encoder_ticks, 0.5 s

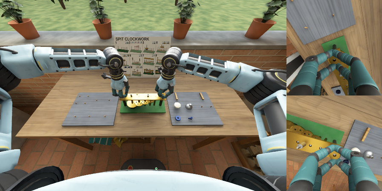R joints 89 36 -89 101 -91 91 -43, 467 -110 126, 0 0 -100, 30 -95 0, 0, tips 20 -3 130, 19 5 130, -19 6 130, -19 -1 129. L joints 110 34 -113 101 -76 76 41, 466 119 126, 0 0 -100, 93 -36 0, 0, tips 20 0 127, 19 -6 130, -19 0 128, -19 6 130. Torso joints 678. Base. Head 0 52. Camera 129 1 551, 61 0 -79, 0 -100 0
3064,2456,1038,3196,1016,3082,1562,0,20,-3,130,19,5,130,-19,6,130,-19,-1,129,3296,2434,759,3202,1184,2909,2517,0,20,0,127,19,-6,130,-19,0,128,-19,6,130,678,0,0,2048,2048,2639

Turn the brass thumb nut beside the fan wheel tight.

3053,2458,1050,3196,1011,3090,2373,0,18,22,113,19,-31,101,-19,-29,102,-19,32,102,3253,2450,813,3207,1145,2941,1718,0,19,-19,115,19,29,102,-19,29,103,-19,-29,102,678,0,0,2048,2048,2639
